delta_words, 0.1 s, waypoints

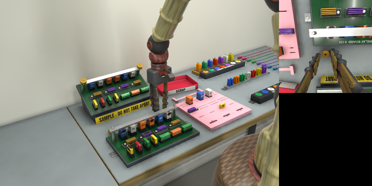R 57 548 925, 1 100 -1, -86 0 -52, 32. Base. Camera 589, -3 46 89, 100 6 0

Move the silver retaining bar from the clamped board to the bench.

R left 16 up 61 near 32 ccw 32 B500500500
